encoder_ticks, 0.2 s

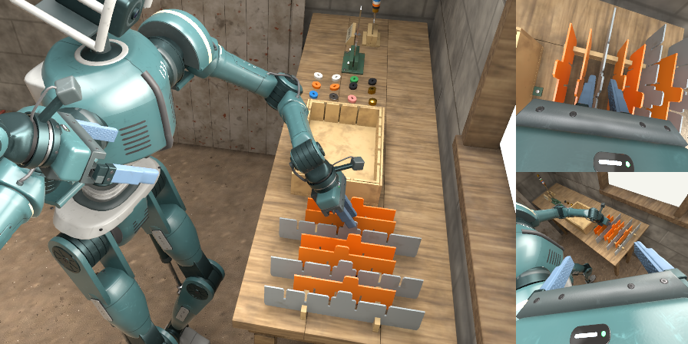R joints 57 78 8 123 -45 91 -1, 273 -244 541, 36 73 -58, 90 -43 1, 110. L joints 46 36 -62 107 -155 88 73, 523 180 111, 53 14 -83, 26 -97 1, 24. Torso joints 450. Base. Camera 694 -680 1031, -32 67 -67, 90 44 0
2702,2932,2134,3448,1534,3080,2034,110,2576,2463,1344,3263,287,3049,2875,24,450,0,0,2048

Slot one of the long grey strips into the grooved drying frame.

2701,2932,2135,3448,1534,3080,2034,110,2561,2457,1335,3229,270,3011,2872,17,450,0,0,2048
